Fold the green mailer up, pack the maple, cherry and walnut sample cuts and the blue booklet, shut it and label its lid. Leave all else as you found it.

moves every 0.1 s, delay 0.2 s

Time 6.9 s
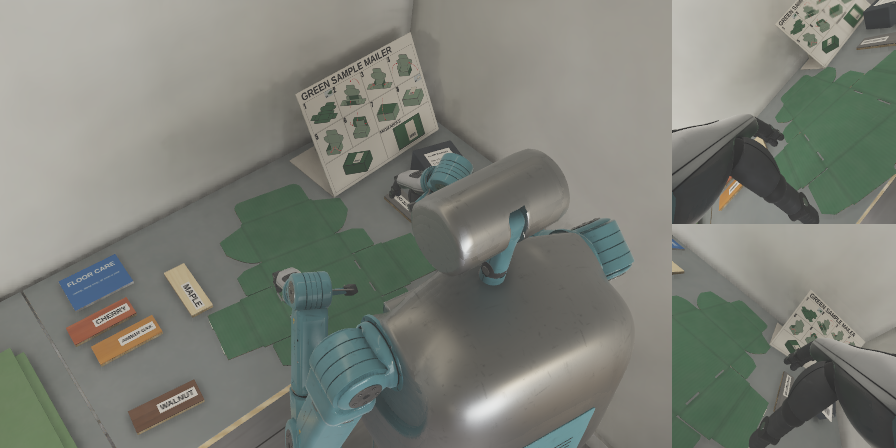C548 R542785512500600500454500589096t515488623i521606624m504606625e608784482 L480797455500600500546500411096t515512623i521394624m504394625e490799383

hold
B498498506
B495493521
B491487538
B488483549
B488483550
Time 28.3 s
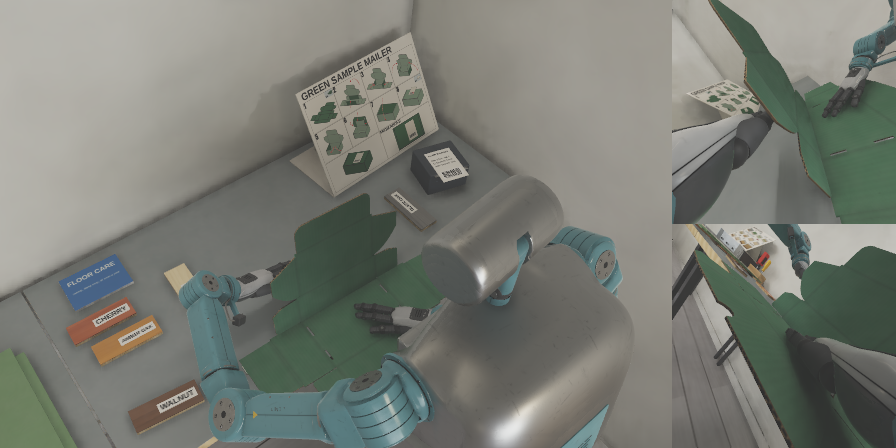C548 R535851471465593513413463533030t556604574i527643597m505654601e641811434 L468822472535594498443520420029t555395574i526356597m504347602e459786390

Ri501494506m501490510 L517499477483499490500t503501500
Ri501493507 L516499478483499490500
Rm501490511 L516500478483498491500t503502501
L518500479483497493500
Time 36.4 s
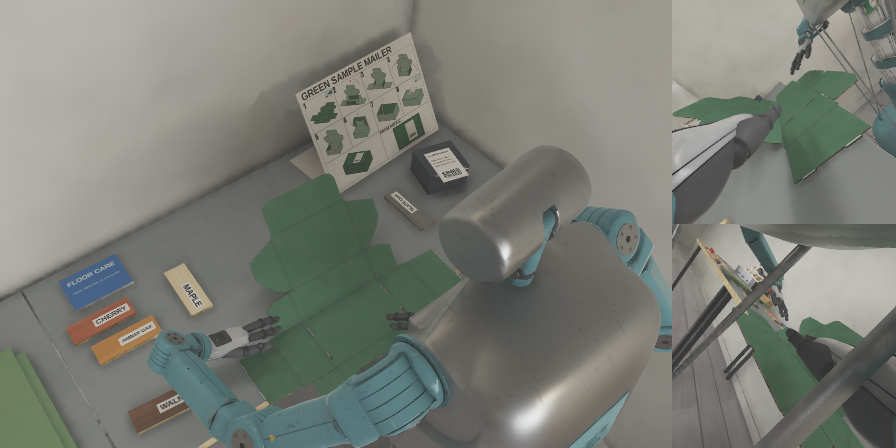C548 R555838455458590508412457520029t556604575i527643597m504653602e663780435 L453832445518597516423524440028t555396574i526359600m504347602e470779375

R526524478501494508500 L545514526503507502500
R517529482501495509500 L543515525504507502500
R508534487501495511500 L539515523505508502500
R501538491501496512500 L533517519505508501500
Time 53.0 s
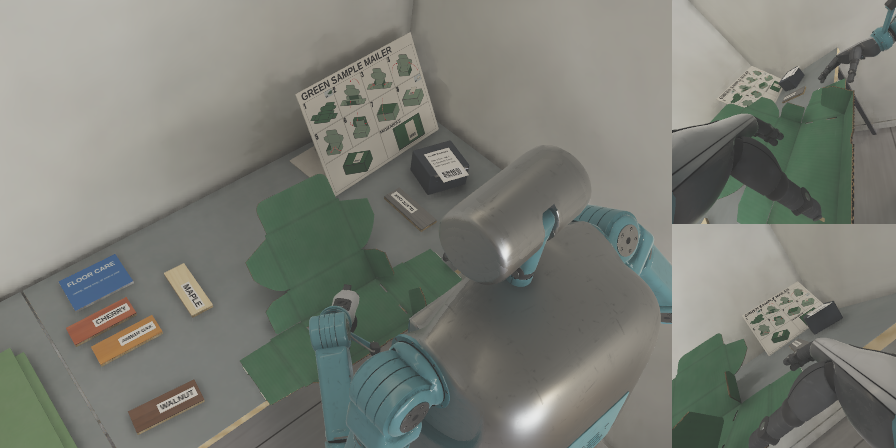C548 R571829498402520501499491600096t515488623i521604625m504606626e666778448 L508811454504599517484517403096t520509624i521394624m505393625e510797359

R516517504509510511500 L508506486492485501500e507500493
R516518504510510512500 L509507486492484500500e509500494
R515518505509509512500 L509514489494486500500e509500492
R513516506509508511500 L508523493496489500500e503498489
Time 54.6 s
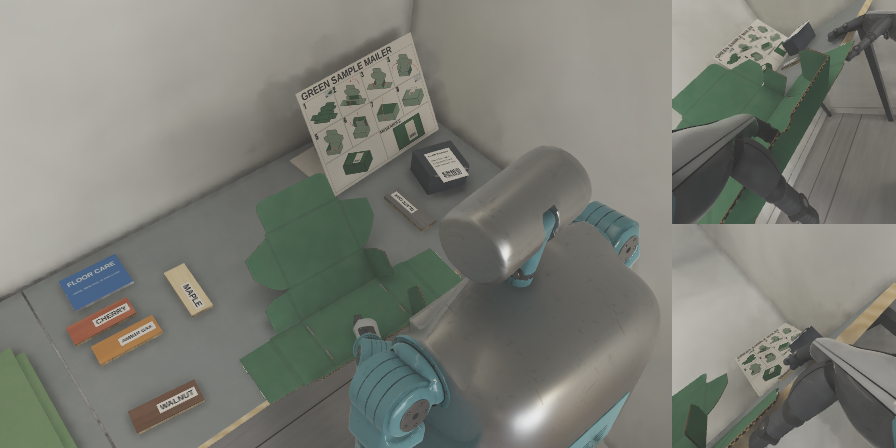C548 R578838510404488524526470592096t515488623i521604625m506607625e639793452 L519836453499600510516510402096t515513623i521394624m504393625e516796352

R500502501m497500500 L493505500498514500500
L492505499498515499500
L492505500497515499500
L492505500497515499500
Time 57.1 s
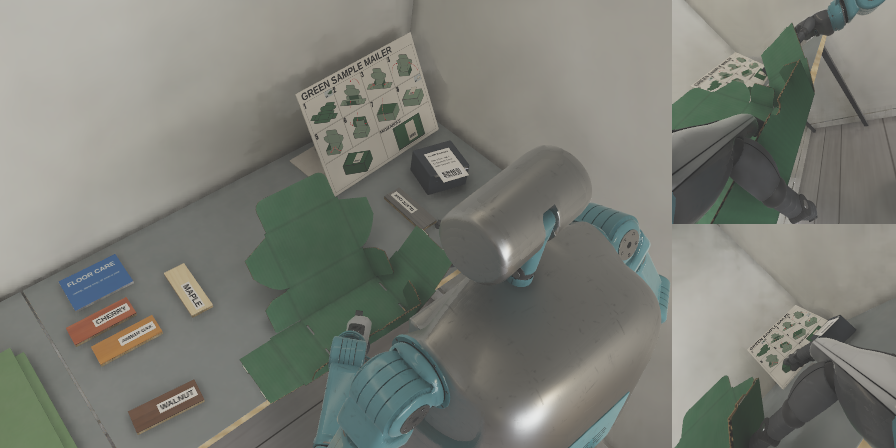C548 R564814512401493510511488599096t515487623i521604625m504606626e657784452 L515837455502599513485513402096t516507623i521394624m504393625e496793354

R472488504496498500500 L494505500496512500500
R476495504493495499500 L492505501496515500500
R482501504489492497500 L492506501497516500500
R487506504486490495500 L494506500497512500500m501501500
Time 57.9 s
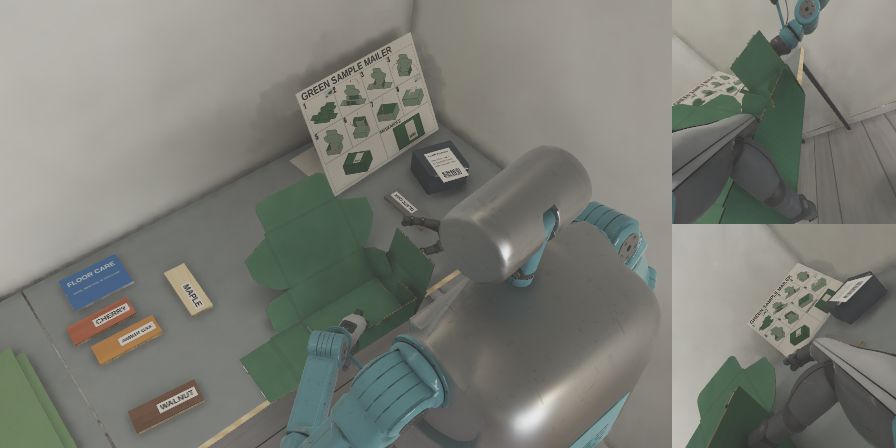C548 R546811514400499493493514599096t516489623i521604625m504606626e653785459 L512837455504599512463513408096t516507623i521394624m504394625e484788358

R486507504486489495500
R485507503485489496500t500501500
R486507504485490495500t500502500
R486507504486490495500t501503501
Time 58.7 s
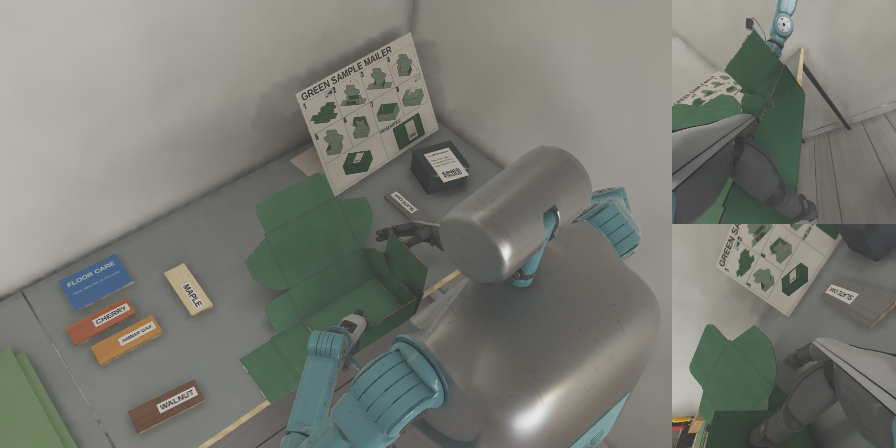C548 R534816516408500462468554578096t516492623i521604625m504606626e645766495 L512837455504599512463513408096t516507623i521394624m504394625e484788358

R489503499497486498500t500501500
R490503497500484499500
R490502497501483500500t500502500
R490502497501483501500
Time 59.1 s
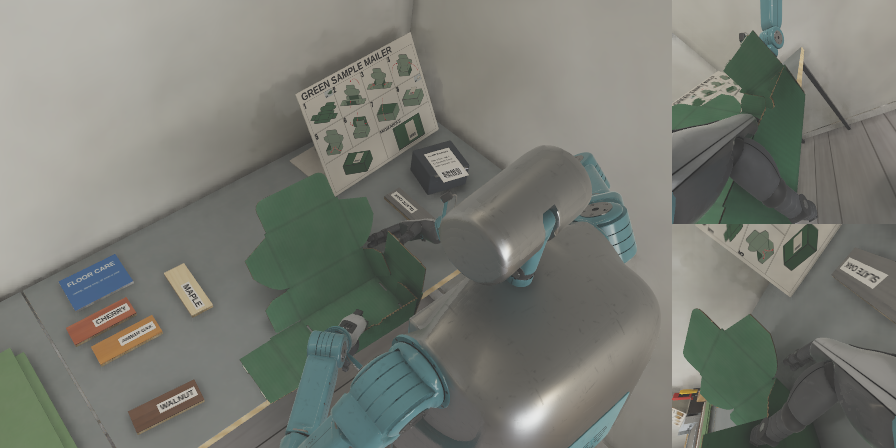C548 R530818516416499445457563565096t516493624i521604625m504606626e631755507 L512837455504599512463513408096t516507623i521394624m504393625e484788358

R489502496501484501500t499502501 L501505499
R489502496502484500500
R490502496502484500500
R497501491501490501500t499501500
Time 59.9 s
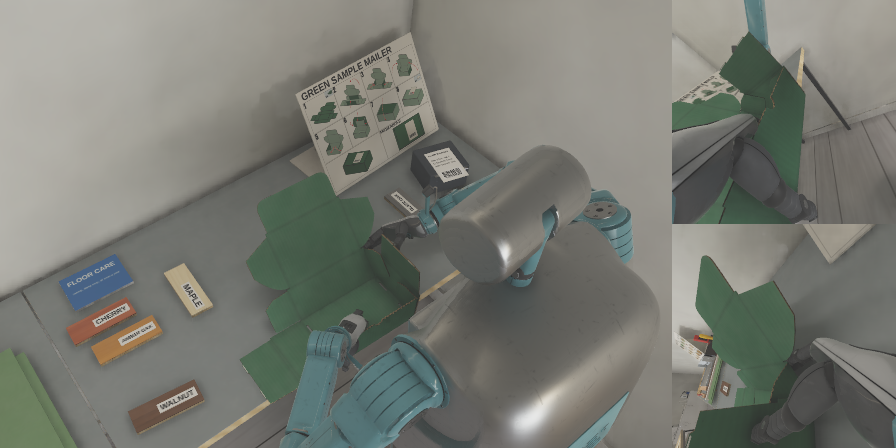C548 R527819508441500419435560547096t516494624i521604625m504606626e611753510 L512837455504599512463513408096t516507623i521394624m504394625e484788358

R512500480502502501500
R507501483505505500500i500502499
R500502486510510498500t500500501i500504499m500499500
R497503487513511499500i500504499m500498500
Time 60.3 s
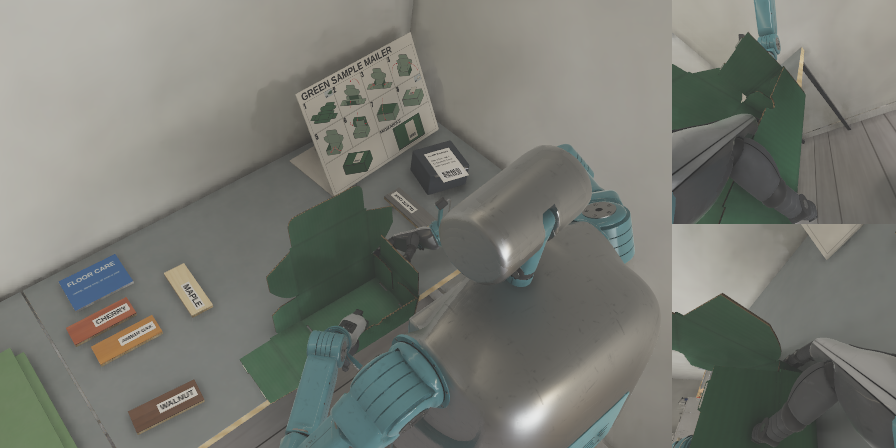C548 R532819500437501422436557552095t516495624i521603625m504608625e622752510 L512837455504599512463513408096t516507623i521394624m504394625e484788358

R496504488515510500500t500499500
R496505488516508503500t498500499 Lt500499500
R497507490516506505500m500498500
R499507494511504505500t495503500
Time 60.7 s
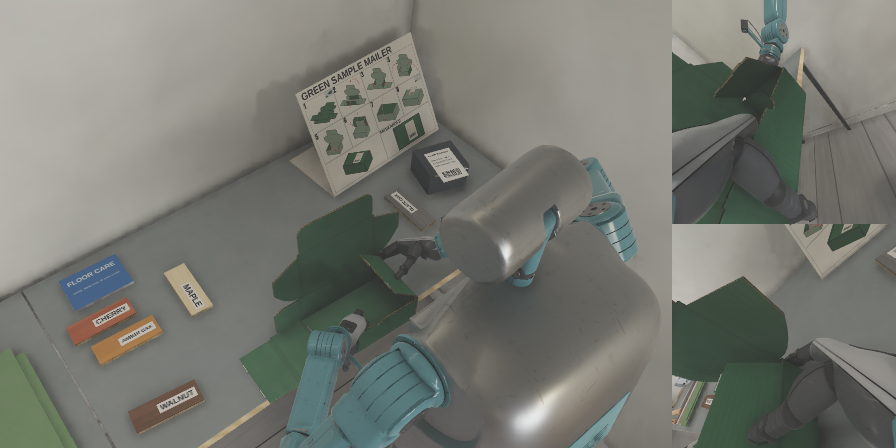C548 R531820496427515434445545570096t519493624i521606624m504607625e633757506 L512837455504599512463513408096t516507623i521394624m504394625e483788358

Rt493502500i500499500
Rt492501500m500501500 Lm500500501
Rt492501500
Rt491501500 Lm500499500
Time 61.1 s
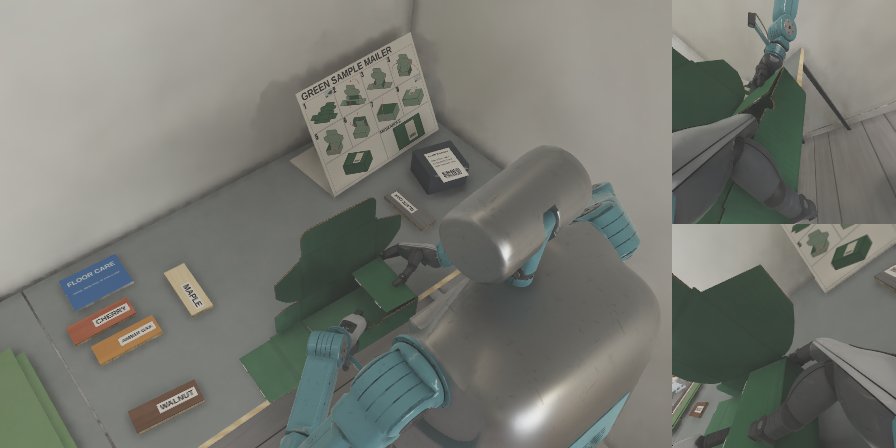C548 R530821495423519439447533578095t520495624i521606624m504605625e639766498 L512837455504599512463513408096t516506623i521394624m505394625e483788358

Rt491500500
hold
R501503499501502500500t492500499 Lt499500500
R502503500501506500500i500502499
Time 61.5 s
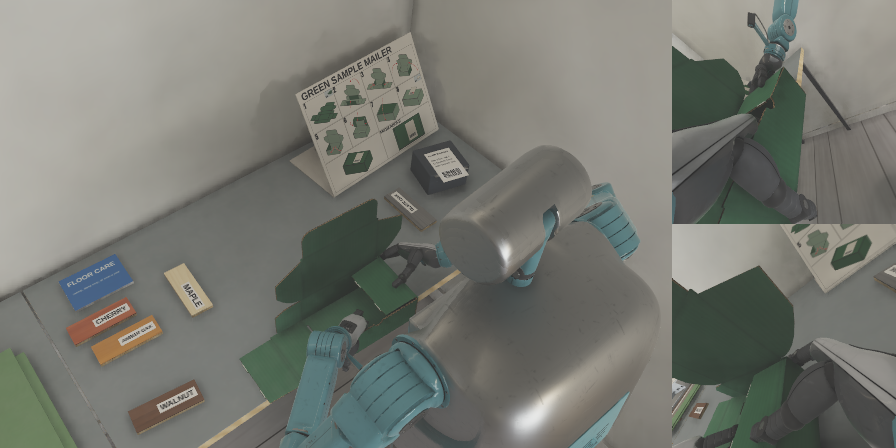C548 R530821495423519439447533578096t517495624i521604625m504607625e639766497 L512837455504599512463513408096t516506623i521394624m504394625e483788358

R503503502501510500500t493501499
R504503505501513500500i500503499 Lm500500501
R505503505501514499500t494502500i500501499m500497500
R507503503503515495500t495502500i500502499m500499500
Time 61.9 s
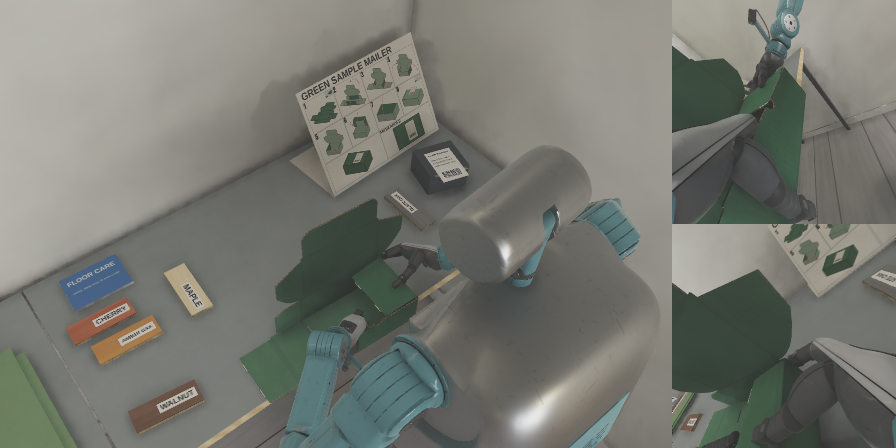C548 R531821496417519447455533583096t515494623i521603625m504607625e643771492 L512837455504599512463513408096t515506623i521394624m504394625e483788358

R510502501504515491500t496504500i500499500m500497500 Lt501500500
R513502500505516488500t496504500i500502499m500499500 Lm500500501
R513503500505517488500t496504501i500501500m500497501
R511504500502513491500t496503501m500498500
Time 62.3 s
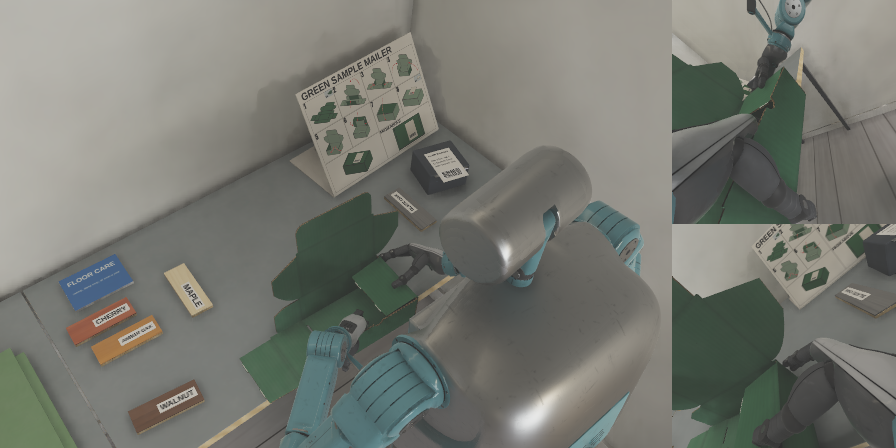C548 R533821497411528465474533591093t514494623i521600626m504604625e648784469 L512837455504599512463513408096t516506623i521394624m504393625e483788358

R507504499500507495500t495505502i500499499m500496500
R504504499499504497500
R503503498498503498500t496504501i500501499 Lm500500501
R503503497498503498500t497501500i500499500
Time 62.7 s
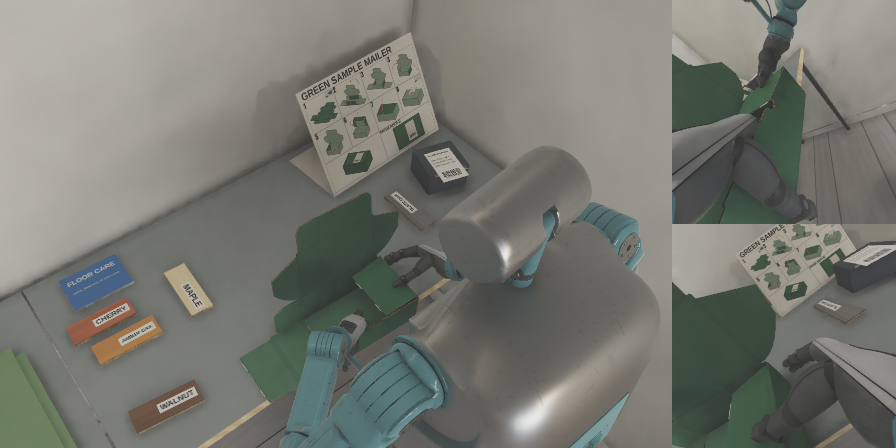C548 R536821496410538479492532594089t517496625i521599626m504601625e645791449 L512837455504599512463513408096t516506623i521394624m504393625e483788358

R503503497499503498500t498503500i500496501m500498500
R503503497499503498500t498512501i500489502m500494500
R501503496498502499500t498515501i500489501m500493500 L501505499497500500500m499500501
R499503497497498500500t498522500i500486501m500492500e504498509 L503505499497495500500
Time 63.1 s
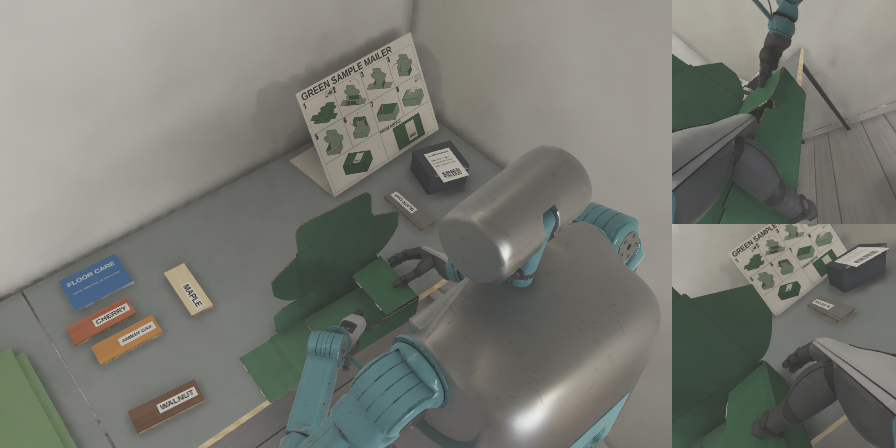C548 R538821495410540482497535594083t518499626i521596626m504598625e644792444 L512837455504599512463513408096t516506623i521394624m504394625e483788358

R497503499496494502500t498525498i500486500m500492500 L505505498497490500500
R496504502496491503500t497523497i500488499m500492500 L507505498496488500500m500501501
R497504501496491503500t497518496i500491498m500492499 L506501498497489500500t499503500
R498504500497494502500t493482498i501512498m500504500 L501484497t499505500m501505501
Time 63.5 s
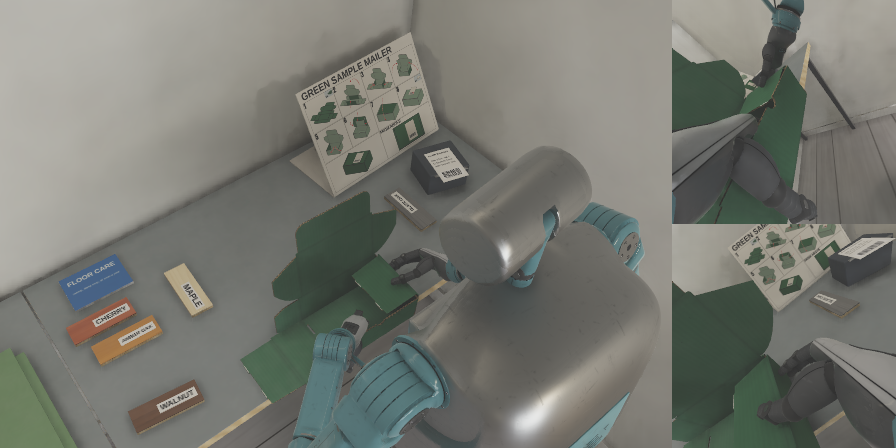C548 R537821494410537476492539592051t521518626i521580627m505588625e646791447 L513837455504599512472513405096t516506623i521394624m503390625e487790357

Rt491477498i501514498 L495464498497500501500m501505501
Rt490474497 L493451502497503501500m500502500
Rt491485497i500503500 L495450504496503501500t500496501i500507501m500502499
Rt493492498i500498501 L498456508496500501500i500513501m500507499
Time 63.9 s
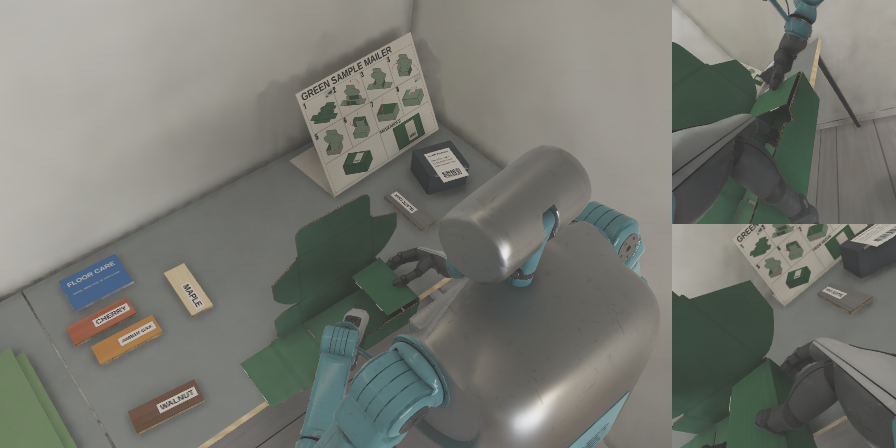C548 R536821494411534469484541590072t518503624i521591625m505590625e648788456 L513827454503599510478510403096t515511623i521394624m504395626e490791356

Rt494498499 L500464511496497500500i500514501m500511500
Rt495503500 L501475516496491500500i500506500m500512500
Rt496505501 L501486519496486500500t500495501m500499500
Rt497508501 L502493521497483500500t500485502i500507501m500501500
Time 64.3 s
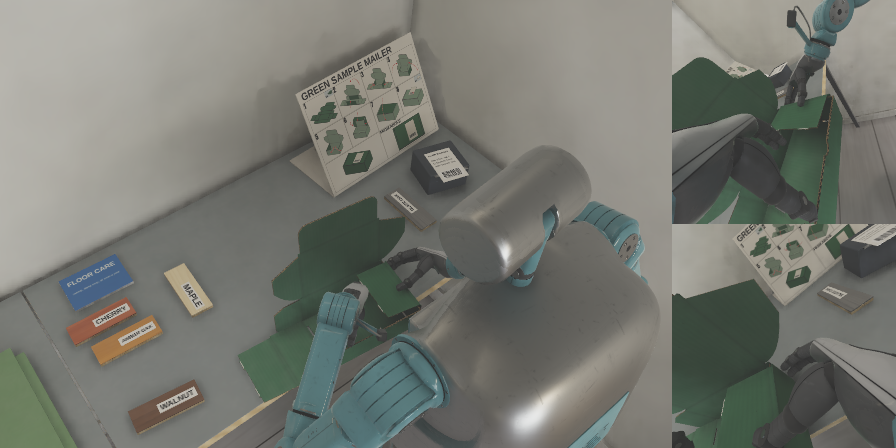C548 R536821494411534469484541590083t513492622i521591626m505591625e648788456 L512810458502600505480505402086t516507624i521408625m504404626e485789367

Rt497508500 L502495521498483499500t500496500i500501500m500503500
Rt497508500 L503498519499484497500t500499499m500505500
Rt498506501m500499500 L504500517501484494500t500502499m500503500e511502513
Rt500510502i500496500m500497500 L505501514503485492500t500498500e503501505
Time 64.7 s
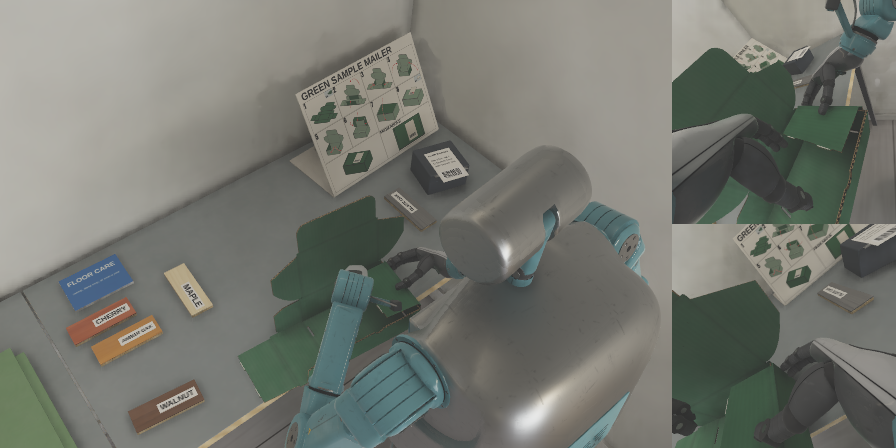C548 R536821493411534468484542590078t514498623i521590626m505591625e649788456 L513807466502600501503501400074t516499625i521411626m504408626e491791379

Rt500514501i499493500m500496500 L505502512505486490500t500496500i500504500m500502499e500500500
Rt500514501 L506503511505487489500t500486500i500510500m500505499e500501497
Rt498502500i500504500m500502500 L507504510505487488500t500499500i500499500m500499500e500501497
L506504510505488489500m500498500e500501497
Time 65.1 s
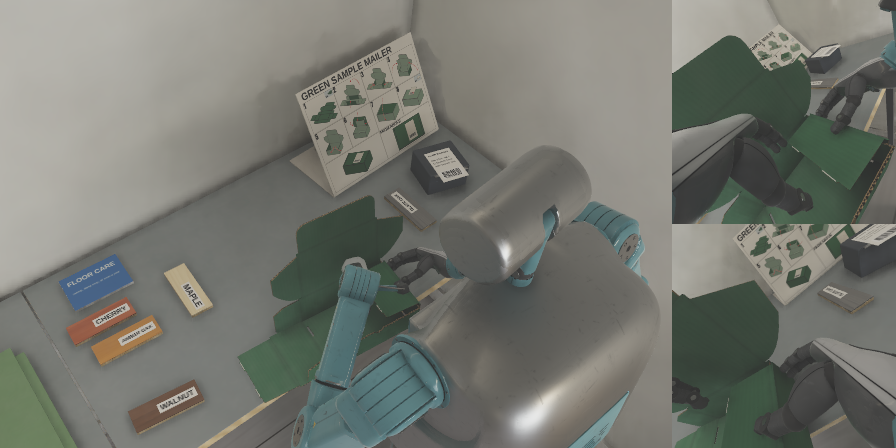C548 R536821494411534468484541590069t517503624i521586626m505587625e649788456 L516807472514599507525503403070t516497625i521412625m504410625e494792382

Rt496499500
hold
Rt495501500
R500500500t494502500 L500500500500500500500
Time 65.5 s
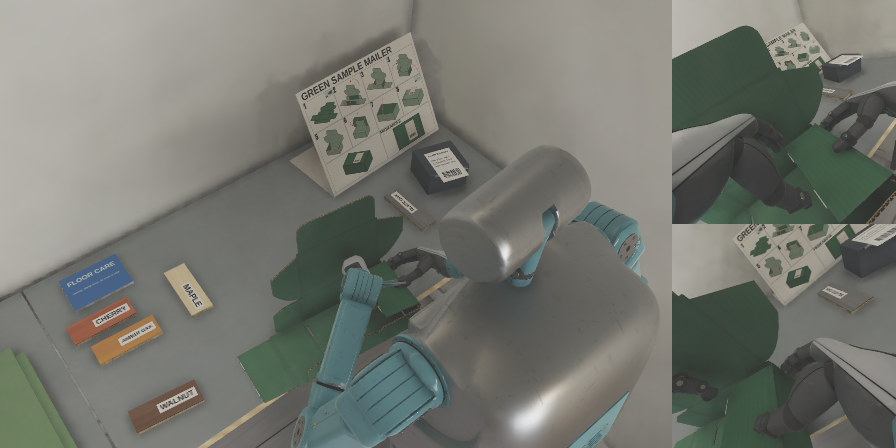C548 R536821494411534468484541590073t518502625i521590626m505590625e649788456 L518809475524596515538504408072t515496625i521410625m504410625e494792382

hold
Rt494502499
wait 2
R500504500 L503501504502496496500
R500506500 L505503507503491493500e506502499
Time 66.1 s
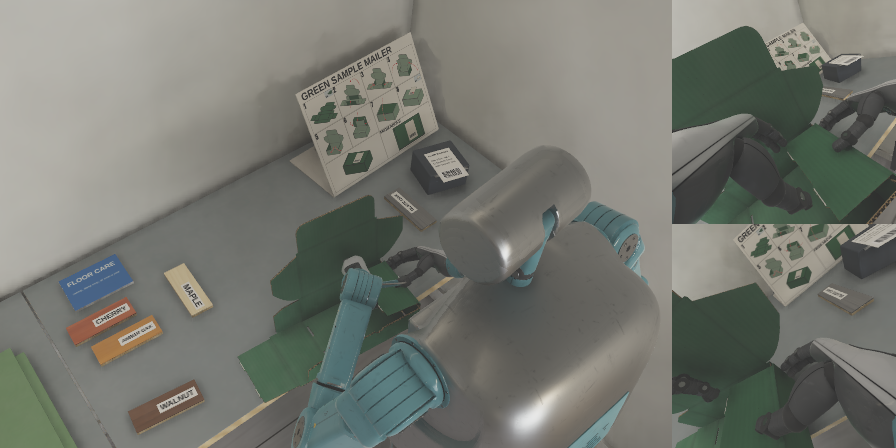C548 R536820494411534468484541590072t516503624i521590626m505590625e649788456 L518809475524596515538504408072t515497625i521410625m504409625e494792382

R500507499t495502500 L506504508504489491500e502501499
R500507499 L506504509504489491500e500500499
Rt494503500 L506505509505488490500e503501499
L507504509505488490500e509503498
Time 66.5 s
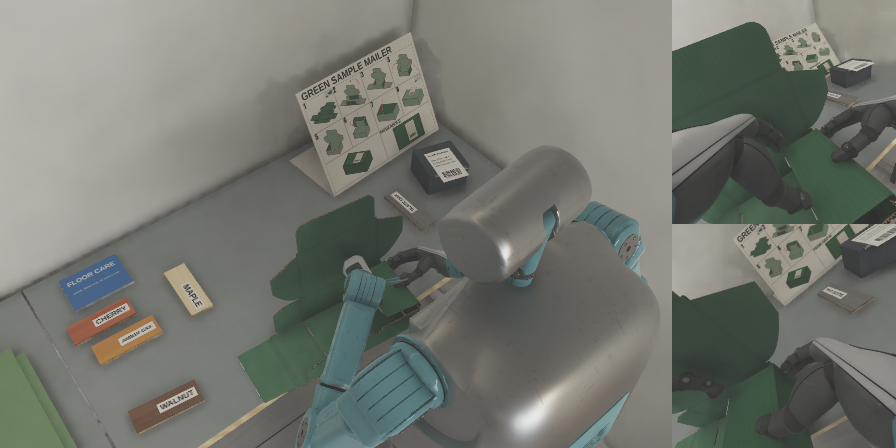C548 R536821494411534468484541590073t516502624i521590626m505590625e648788456 L520809478531593521547504412072t515497625i521410625m504409625e496793381

Rt493504500 L505502506503492493500
Rt492504500
hold
hold
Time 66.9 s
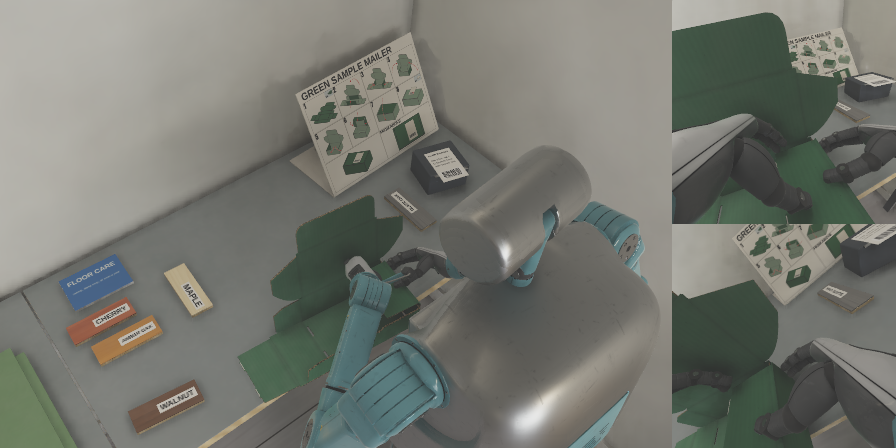C548 R536821494411534468484542589073t517502624i521590626m505590625e648788456 L523810482538587531561502420072t515497625i521410625m504409625e499794381

R499505495501504499500t491504500 L500505498500501500500
R499505492501507498500 L500509496500503500500
R500505493t491504500 L500511494500504500500
L499511494500503500500
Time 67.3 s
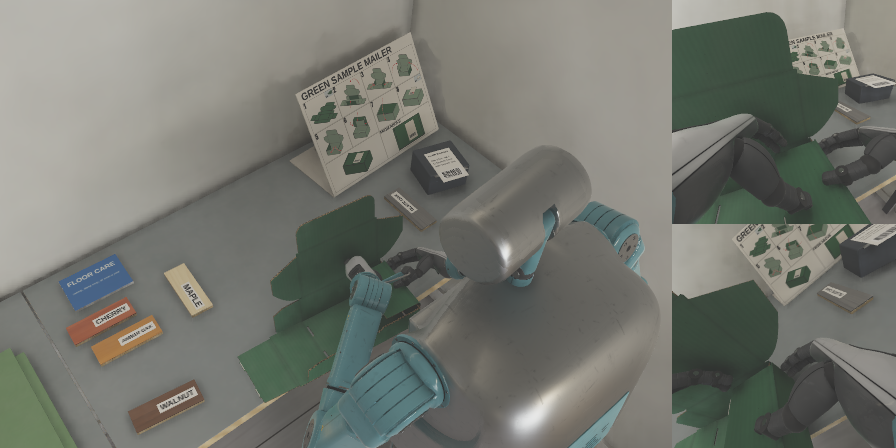C548 R536821493411534470486541590072t517503624i521590626m505590625e648789454 L523811482539587531561502420072t515497625i521410625m504409625e499794380

R500505499500501500500t490502500 L500514497500502500500
L501517500
R500505498t491501499 L502518501m500500501
Rt492500499 L503518502
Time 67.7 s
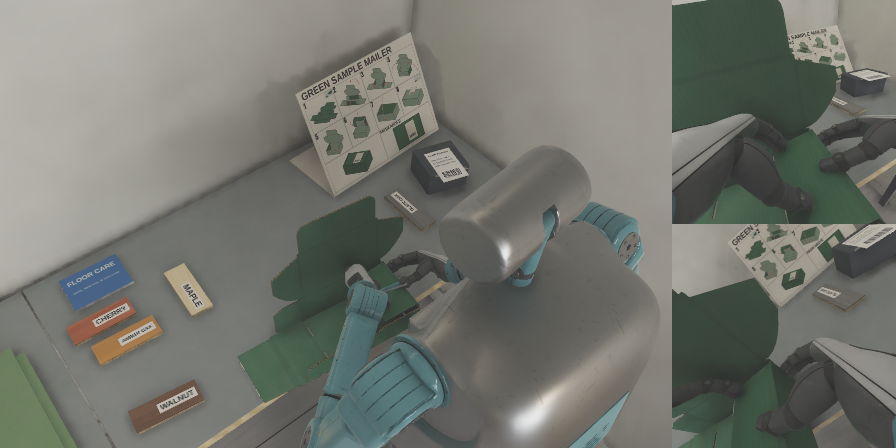C548 R536821492410535474490542590070t516505625i521590626m505590625e646791449 L523816480540587529557502418072t515497625i521410625m504409625e497794377

L505518503t499500499
R501503500499500499500t495500499 L505517503t499498500i500502500m500501500
R502501501493498500500t497500499 L504511502t499494500i500505500m500503499
R503500503486496501500t498500499 Lt499499500i501500500m500500499
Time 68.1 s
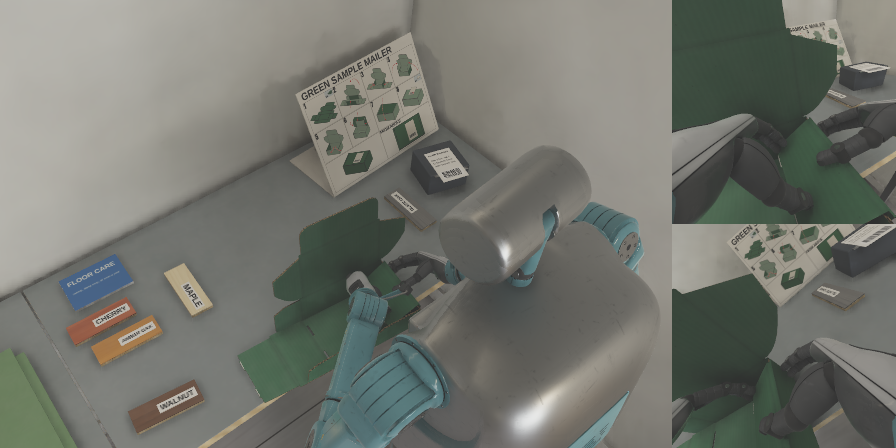C548 R536821492410535474490541590071t511504625i521591626m505590625e646791448 L524823480540587529557501418073t516498625i521410625m504409626e499795376

R503499504483493502500t501500500i500499500 Lt499500500i500498500m500499500
R503498504485491502500t502500500 Lt499502500
R503498504489488502500t505499500
R503499504492485502500t505499500 Lt499502500
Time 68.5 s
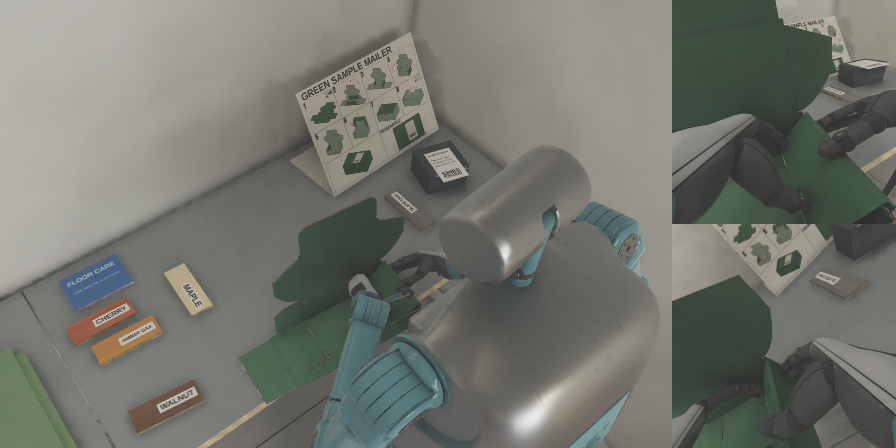C548 R537821492411529464485555582071t509504624i521591626m505590625e649787458 L525826481540587529557501418070t516495624i521411625m504410625e500795376

R504500506495483503500
R505501507497482503500
R504501507498481503500
R503500506498481504500
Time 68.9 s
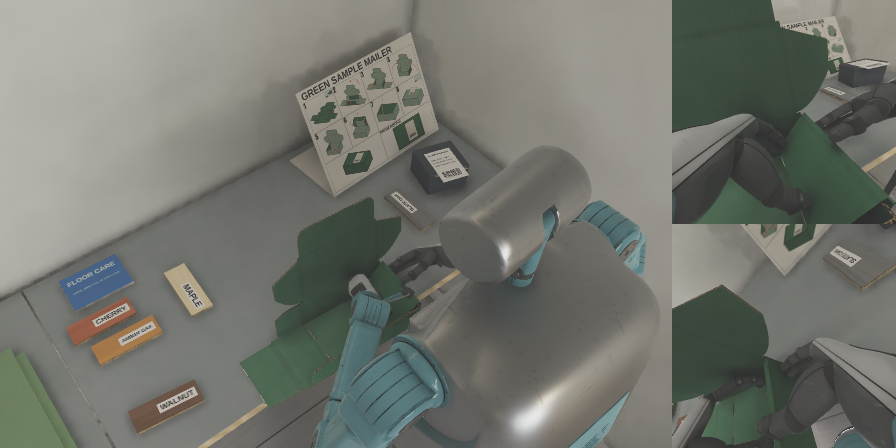C548 R539820493420520444467564570072t514503624i521591626m505590625e651777478 L525826481540587529557501418072t514497625i521410625m504410625e501795376

R502500504500482505500
R502501503503484505500
R502503500507489506500 Lt501501500
R502504497510493508500
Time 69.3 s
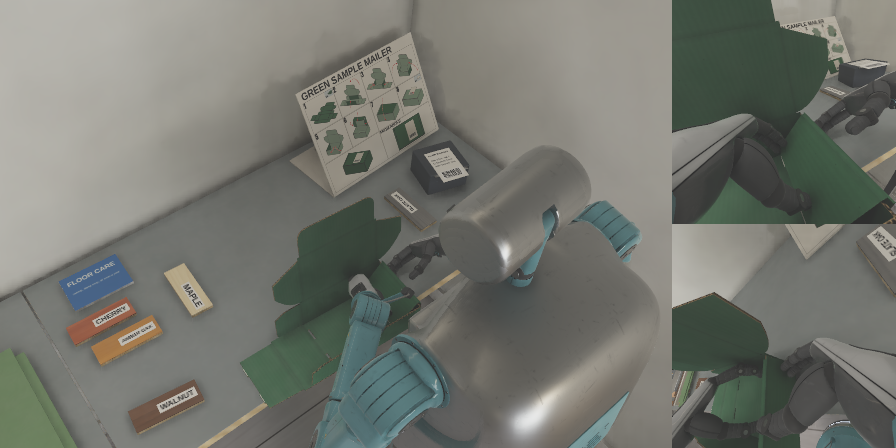C548 R541821495436515424447563557072t515503624i521591626m505590625e645777484 L525826481540587529557502418072t514497625i521410625m504410625e501795376

R502506495513496509500
R502508495515499510500 Lt501500499
R502509494516501511500
R502509493516502511500
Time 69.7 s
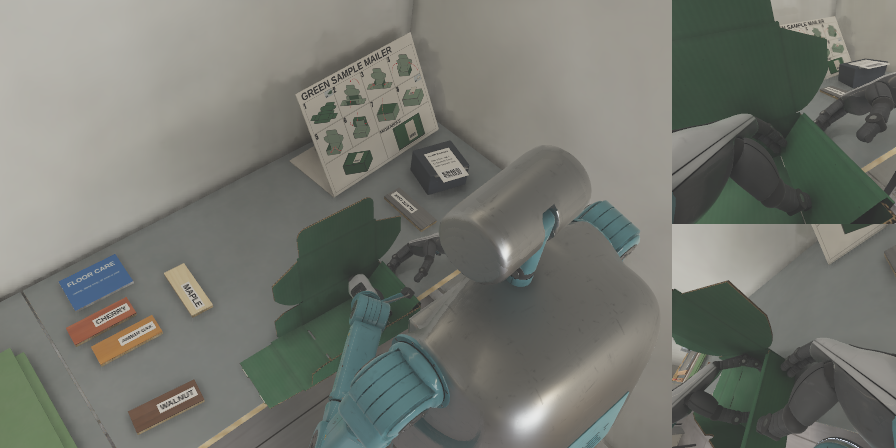C548 R542822495444520420435549558072t515503624i521591626m505590625e643779482 L525826481540587529557502418072t514497625i521410625m504410625e501795376

R502508493515503510500 Lt501500500
R500508493514506509500 Li501500500
R499508493513510508500 Lt500500501
R499508492513512508500
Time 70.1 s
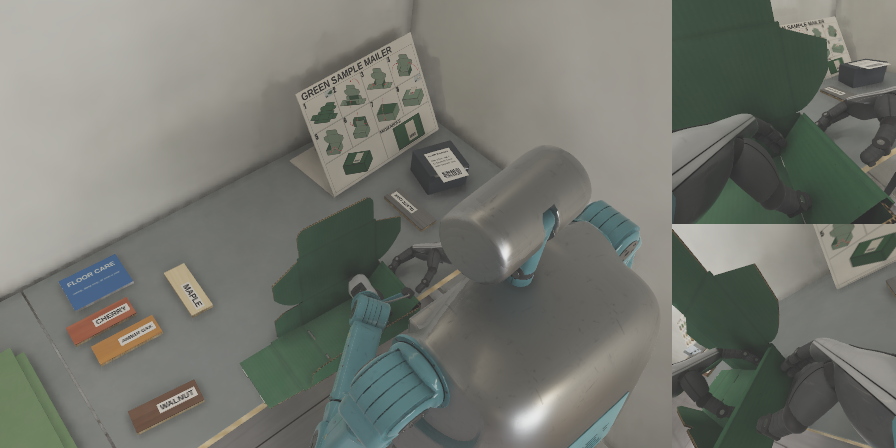C548 R543826493438529427431524568072t515503624i521591626m505590625e646784473 L525826481540587530557502418072t515497624i521410625m504410625e501795376

R498508492513513508500i500499499
R498508493511512507500 L501502501m500499500
R499505496507508504500 L505508504
L510514507
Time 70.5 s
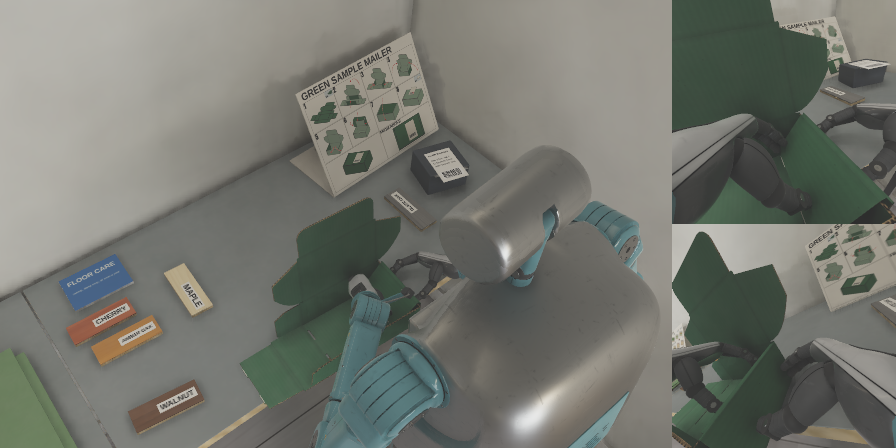C548 R542829491424534445442502581072t515503624i521590625m505590625e646789458 L525826481540587529557502418072t515497625i521410625m504410625e501795376

L514514509
Ri500501501 L514511509
L512506507
L510504505i500501501
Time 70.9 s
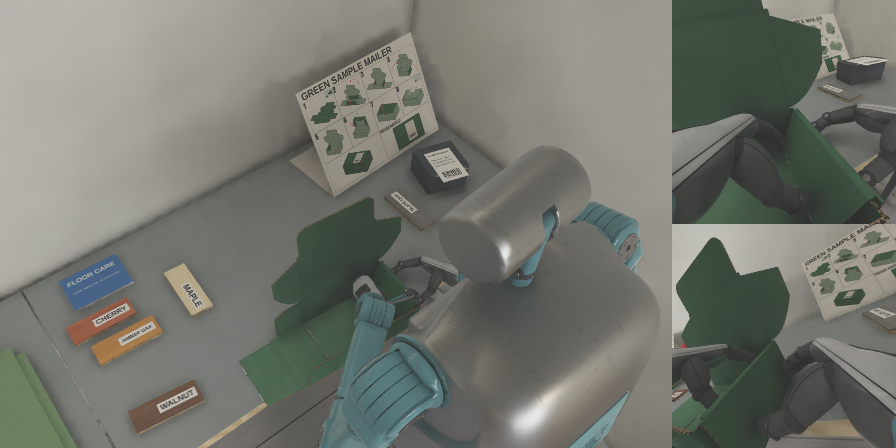C548 R542831491419534452448495585072t515503624i521589625m505590625e645791450 L530831483540587530557502418073t515497625i521409625m504409625e505796379

L511503506i501502501
R497501497 L512503506t502500500
R495503495t501500501 L512502506m500501500e502499508
R493504493i501499500 L512501505t504500500i503503501
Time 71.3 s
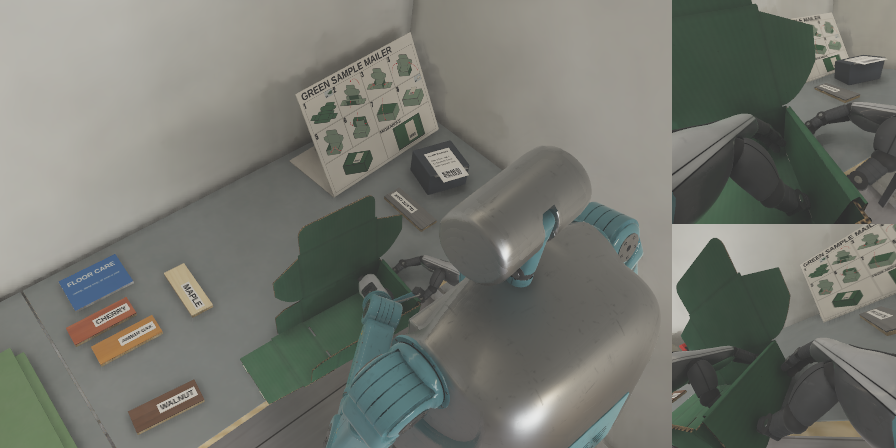C548 R543830491419535453448495585072t514503624i520591625m505590625e645791450 L532831485539587530558503418074t512497624i519408625m504409625e507796380

R493504493t501500501i501499500 L510501505t505500500i503504501
R494503495 L508500504i503505500
Ri501499501 L507499503i504504500
hold
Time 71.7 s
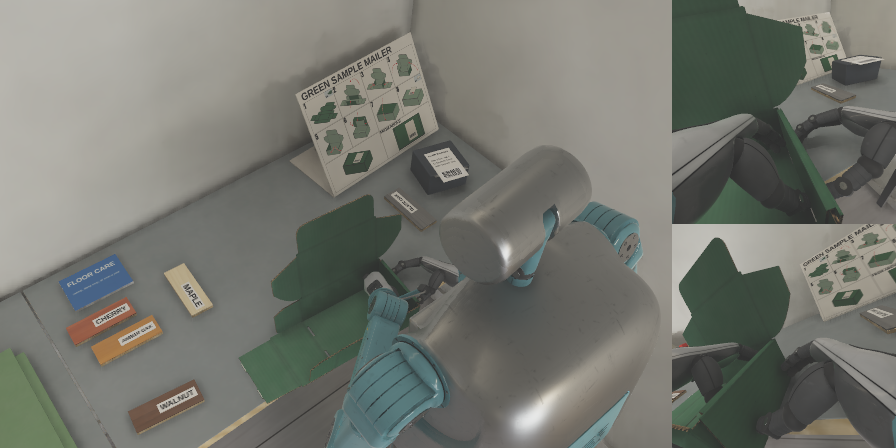C548 R542831491418534453449494586072t515503625i521591625m505590625e644791450 L534831487539587530558502418073t513497624i519409626m504410625e508796382

R495503495i501499501 L507501502t505499500
R495504495 L507502502i505505500
R495505495i500499500 L507504502t506499501
R494505495t500501499 L507505503i505506501
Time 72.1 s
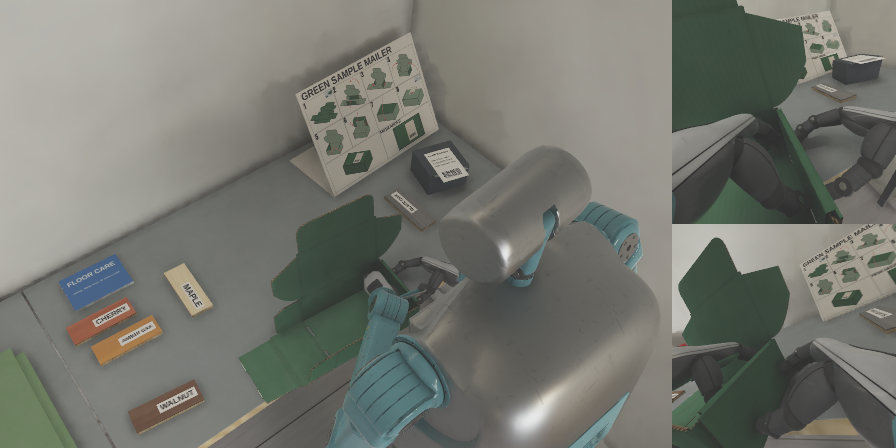C548 R542831491418534454449494586072t515503625i522591626m505590625e644792450 L534831487539587530558502419073t513497624i519408625m504410625e509796382

R493504497499496500500 L506504504500500498500t507498501i506506501
R492503499499494500500i499498500 L505503505500498498500
R491503500499493499500 L505502506500497499500
R490502500500493499500 L505501506500497499500t506497500i505505501
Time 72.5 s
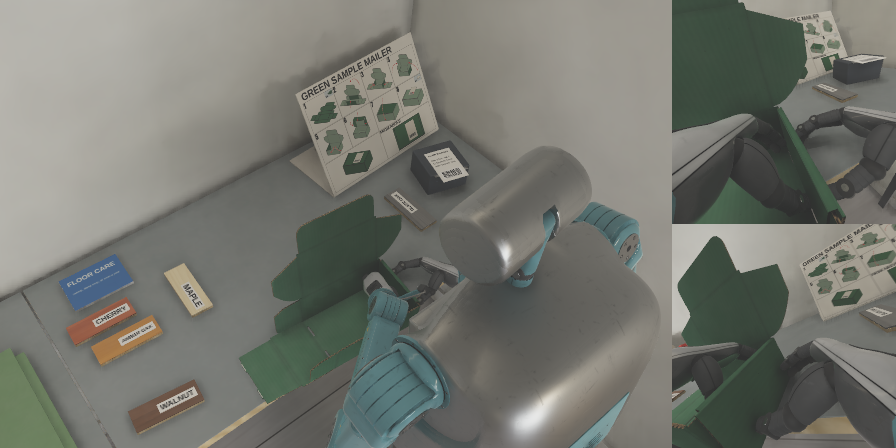C548 R542832491418534453448494585073t515503624i522591625m505590625e643792450 L534832487538587530559502419073t514498624i520410625m504410625e509796382

R490502499500493499500 L504500506500497499500
R490501499499493499500 L504500506501497499500t506497500
Ri501497501 L505500505
Rt501501501
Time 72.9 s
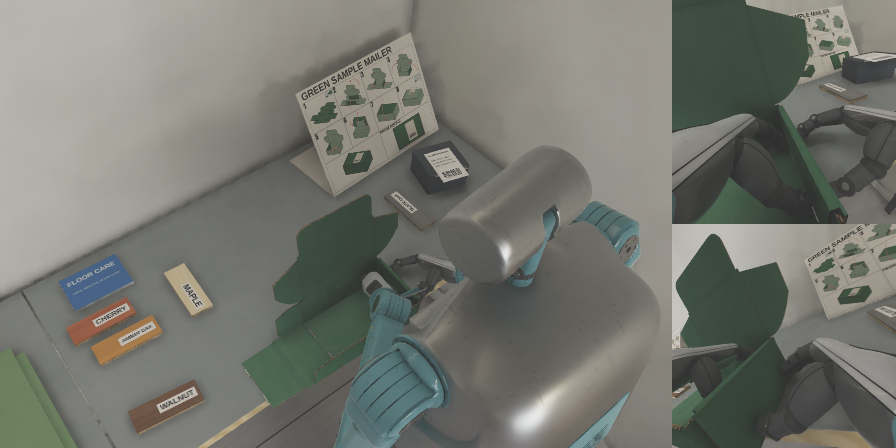C548 R541832494422534448443494582073t515503624i520591625m505590625e641792454 L533833488536587532564502423072t515497624i522410625m504410625e512796383

R494502493500497500500i502497501
hold
Li503505501
R494501493t501501500 L505499503
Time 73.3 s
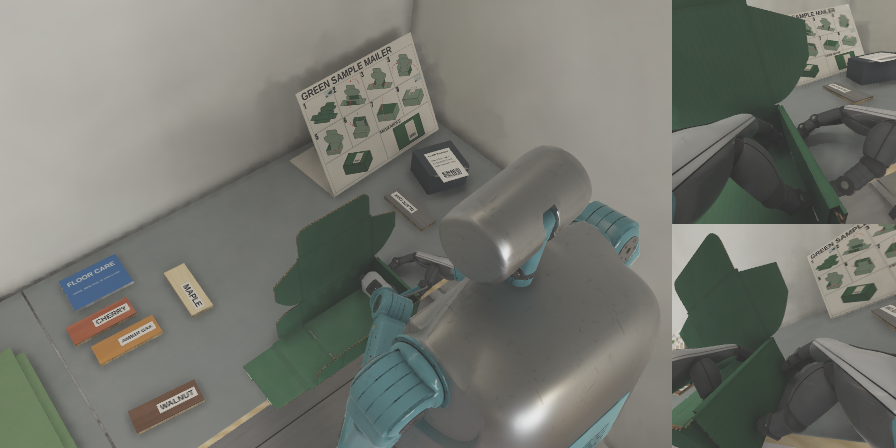C548 R540832494423534446441494581072t515503624i520591625m505590625e640792456 L533833489535587534566502425072t515497624i522410625m504410625e513796383

R495500494 L500497499500502499500
R497499495i502496500 L495494494499502500500
R498499497 L494484493496502504500
L495473495493503508500
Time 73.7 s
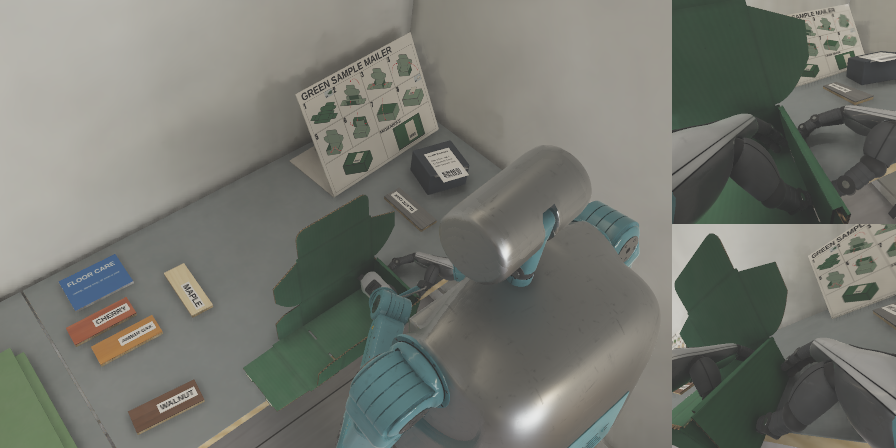C548 R540832494423534445440494580072t515503624i521590626m505590625e640792457 L532832488535587533566502425071t517496624i522411626m504410625e513796383

Ri500499500 L498466498490504511500t498501501i501500500m500499500
Rt499500500i499502500 L501466500489504513500t495502500i498497499e496492530
L507469504488504514500i497496499e495487538
Ri499502500 L511473507488503513500i497496499e496482544
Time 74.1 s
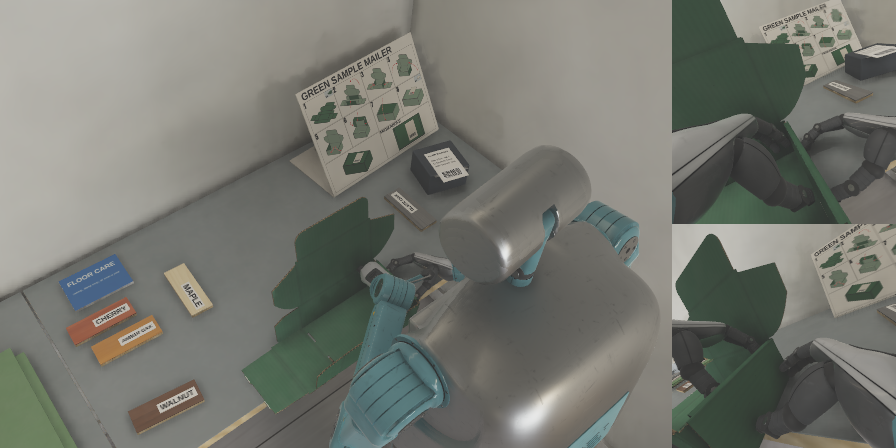C548 R540832493424534444439495579070t516504624i522587626m505590625e640792457 L530822486526594522562502422069t519496625i525414626m504410625e511795386

L515478510488503513500e499478546
Ri500501500 L517484511489504512500e502477543
L513495509492503509500e500481531
L507507505495502505500e496488517
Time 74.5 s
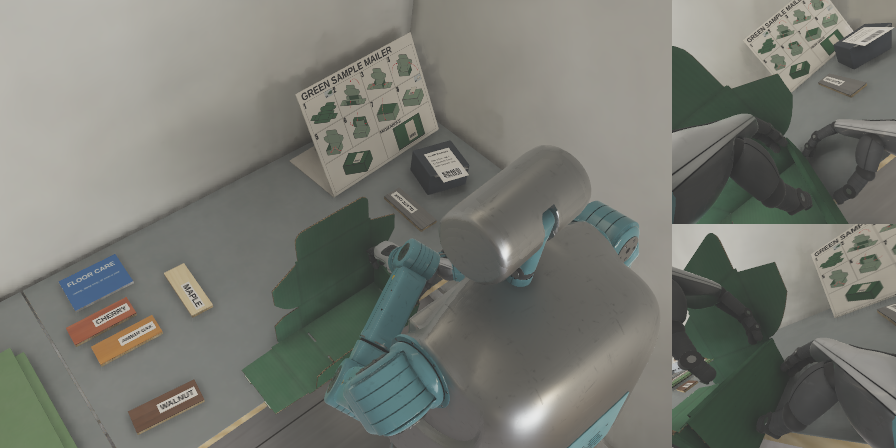C548 R540832493424534444439495579071t515504624i521590626m505590625e640792457 L535811489505600504558500418072t516497624i521410625m504409625e510786407

L503512502e494494507
L500512500e493497502
L500512500e494499500
L500513499e495499500
